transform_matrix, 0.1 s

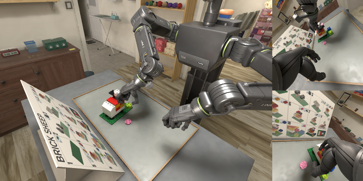R 600 -5 121, 12 11 -99, 72 -69 1, 25, tips 13 14 90, 13 65 91, 5 37 62, -8 34 55, -18 33 49. L 541 216 138, 0 0 -100, -54 84 0, 40, tips 12 -12 104, 20 -65 105, 5 -66 105, -8 -33 55, -18 -32 50. Base. Camera 864 376 535, -52 -62 -59, -77 63 1
right matrix: 0.684 0.720 0.120 0.600 0.712 -0.694 0.105 -0.005 0.159 0.013 -0.987 0.121; gripper: 0.025; thumb: 0.013 0.014 0.090; index: 0.013 0.065 0.091; middle: 0.005 0.037 0.062; ring: -0.008 0.034 0.055; little: -0.018 0.033 0.049
left matrix: -0.844 -0.536 0.002 0.541 -0.536 0.844 -0.001 0.216 -0.001 -0.002 -1.000 0.138; gripper: 0.040; thumb: 0.012 -0.012 0.104; index: 0.020 -0.065 0.105; middle: 0.005 -0.066 0.105; ring: -0.008 -0.033 0.055; little: -0.018 -0.032 0.050
base: 0.000 0.000 0.000

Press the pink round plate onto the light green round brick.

right matrix: 0.546 0.834 0.076 0.605 0.828 -0.552 0.104 0.005 0.128 0.006 -0.992 0.063; gripper: 0.029; thumb: 0.013 0.011 0.090; index: 0.012 0.068 0.091; ring: -0.008 0.034 0.056; little: -0.018 0.033 0.050
left matrix: -0.844 -0.536 0.002 0.541 -0.536 0.844 0.000 0.216 -0.001 -0.001 -1.000 0.138; gripper: 0.041
base: 0.000 0.000 0.001
